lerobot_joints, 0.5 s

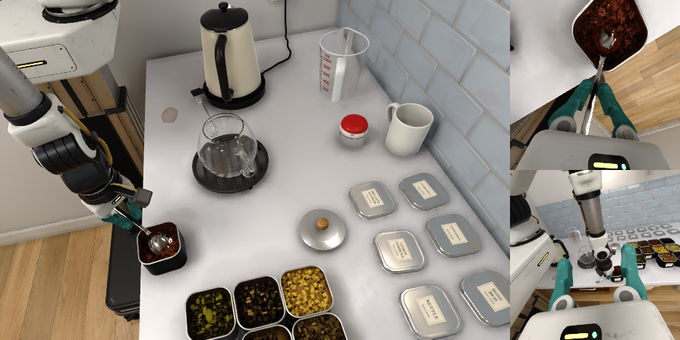R joints 64 54 61 131 -133 -54 -145, 345 -17 377, -9 99 -8, 99 9 7, 72. L joints -12 55 -7 126 18 -2 -148, 339 176 79, 3 10 -99, 67 -74 -6, 7. Torso joints 905. Camera 697 383 587, -63 7 -78, 20 98 -7
{"right_j1.pos": 64.5, "right_j2.pos": 54.1, "right_j3.pos": 61.4, "right_j4.pos": 131.0, "right_j5.pos": -133.4, "right_j6.pos": -54.1, "right_j7.pos": -145.5, "right_grip.pos": 100, "left_j1.pos": -12.4, "left_j2.pos": 54.5, "left_j3.pos": -6.8, "left_j4.pos": 126.3, "left_j5.pos": 18.2, "left_j6.pos": -1.7, "left_j7.pos": -147.9, "left_grip.pos": 9, "t1.pos": 905.1}

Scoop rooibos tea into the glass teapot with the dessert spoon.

{"right_j1.pos": 64.5, "right_j2.pos": 54.2, "right_j3.pos": 61.3, "right_j4.pos": 131.0, "right_j5.pos": -133.5, "right_j6.pos": -54.1, "right_j7.pos": -145.6, "right_grip.pos": 100, "left_j1.pos": -35.6, "left_j2.pos": 58.8, "left_j3.pos": -15.4, "left_j4.pos": 131.4, "left_j5.pos": 34.3, "left_j6.pos": -16.0, "left_j7.pos": -143.3, "left_grip.pos": 0, "t1.pos": 905.7}
